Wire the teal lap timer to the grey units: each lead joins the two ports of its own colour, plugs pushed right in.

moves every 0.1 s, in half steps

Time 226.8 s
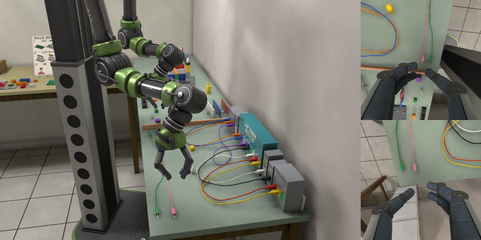C527 R496646445511599490598491518025t500478646i512520647m488520646e443584510 L475646576500600500401500483015t500517646i512485647m488485647e438585645

B486514500
hold
hold
hold
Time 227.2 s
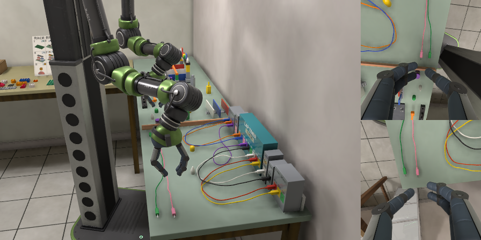C527 R494646449511599490598491518025t500478646i512520647m488520646e441584514 L473646579500600500401500483015t500517646i512485647m488485647e435585649

hold
hold
hold
hold
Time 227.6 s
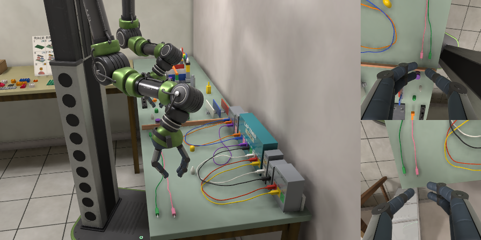C527 R494646448511599490598491518025t500478646i512520647m488520646e440584514 L473646579500600500401500483015t500517646i512485647m488485647e435585649

hold
hold
hold
hold
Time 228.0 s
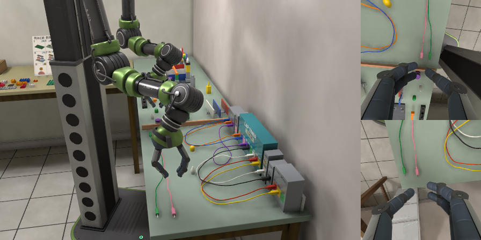C527 R494647448510599490598491518025t500478646i512520647m488520646e441584514 L473646579500600500401500483015t500517646i512485647m488485647e435585649

hold
hold
R497500502 L497502502
R498510501e502512499 L498512501e502512499
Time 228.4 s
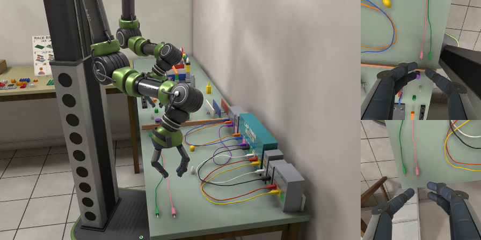C527 R494646448511599490598491518025t500478646i512520647m488520646e441584514 L473646579500600500401500483015t500517646i512485647m488485647e435585649

R500528500e502530499 L500528500e502530499
R500548500e502546499 L500548500e500546500
R500562503e500554500 L500562503e500554500
R500562503e500556500 L500564503e500556500
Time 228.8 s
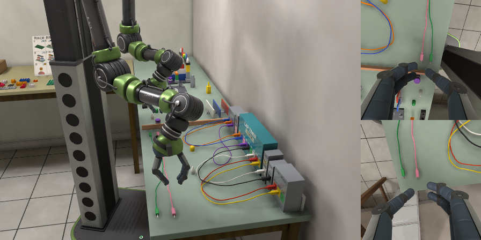C527 R494655448510599490598491518025t500478646i512520647m488520646e441590514 L473654579500600500401500483015t500517646i512485647m488485647e435591649

R498558504e500556500 L497560502e500556500
R498556501e500556500 L498558501e500556500
R498554501e500556500 L498554501e500556500
R498552501e500556500 L498552501e500556500
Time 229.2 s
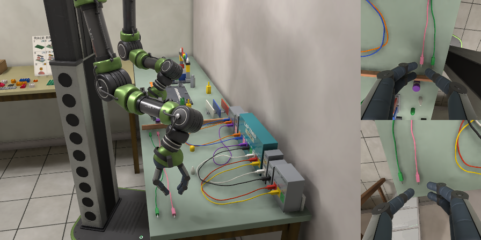C527 R494663448511599490598491518025t500478646i512520647m488520646e441599514 L473663579500600500401500483015t500517646i512485647m488485647e435600649

R498542501e500556500 L498542501e500556500
R498526501e500540500 L498526501e500540500
hold
hold
